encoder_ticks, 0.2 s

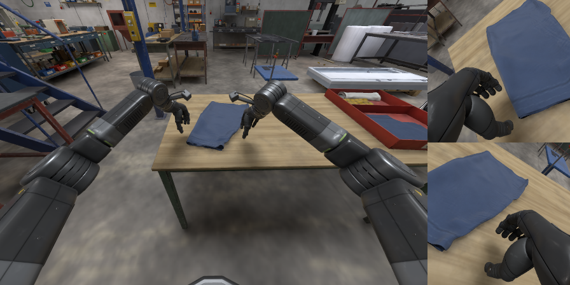R joints 88 29 -64 80 54 -82 54, 659 -136 899, -5 15 -99, 99 -12 -7, 57, tips 15 11 124, 21 83 125, 4 83 125, -13 84 122, -27 85 109. L joints 88 23 -59 64 61 -74 26, 700 128 898, -7 -13 -99, -98 19 4, 57, tips 15 -10 124, 21 -83 125, 4 -83 125, -12 -83 122, -28 -86 109. Torso joints 185. Base. Camera 166 -1 1274, 75 -1 -67, -1 -100 0
3052,2374,1321,2956,2665,1113,2666,57,15,11,124,21,83,125,4,83,125,-13,84,122,-27,85,109,3050,2309,1379,2773,2737,1207,2343,57,15,-10,124,21,-83,125,4,-83,125,-12,-83,122,-28,-86,109,185,0,0,2048

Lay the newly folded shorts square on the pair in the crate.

3036,2330,1322,2940,2654,1119,2706,57,15,11,124,21,83,125,4,83,125,-13,84,122,-27,85,109,3036,2300,1391,2752,2769,1212,2307,57,15,-10,124,21,-83,125,4,-83,125,-12,-83,122,-28,-86,109,185,0,0,2048
